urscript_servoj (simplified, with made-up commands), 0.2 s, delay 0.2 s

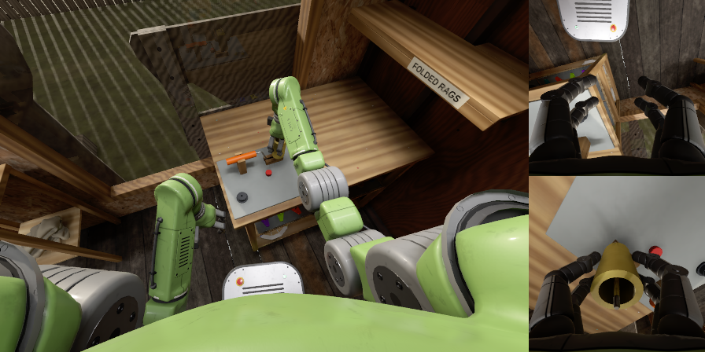R joints -9 15 55 35 131 133 -10, 593 -117 881, 0 0 -100, -87 50 0, 43, tips 19 -30 146, 18 29 146, -18 30 146, -18 -31 146. L joints -11 -56 65 108 108 162 29, 290 157 877, 0 0 -100, 0 100 0, 58, tips 18 37 147, 18 -37 147, -18 -37 147, -18 37 147. Torso joints 689. Base. Camera 98 -6 1518, 49 -5 -87, -10 -100 0
right: servoj([-0.1560, 0.2596, 0.9619, 0.6129, 2.2916, 2.3161, -0.1726])
right: rq_move(168)
right: set_thumb([0.019, -0.030, 0.146])
right: set_index([0.018, 0.029, 0.146])
right: set_middle([-0.018, 0.030, 0.146])
right: set_ring([-0.018, -0.031, 0.146])
left: servoj([-0.1884, -0.9723, 1.1409, 1.8816, 1.8883, 2.8196, 0.5035])
left: rq_move(138)
left: set_thumb([0.018, 0.037, 0.147])
left: set_index([0.018, -0.037, 0.147])
left: set_middle([-0.018, -0.037, 0.147])
left: set_ring([-0.018, 0.037, 0.147])
set_torso([0.689])
set_base([0.000, 0.000, 0.0000])

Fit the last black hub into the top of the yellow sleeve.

right: servoj([-0.1566, 0.2600, 0.9676, 0.6102, 2.2873, 2.3224, -0.1761])
right: rq_move(136)
right: set_thumb([0.019, -0.037, 0.146])
right: set_index([0.018, 0.038, 0.146])
right: set_middle([-0.018, 0.037, 0.146])
right: set_ring([-0.018, -0.037, 0.146])
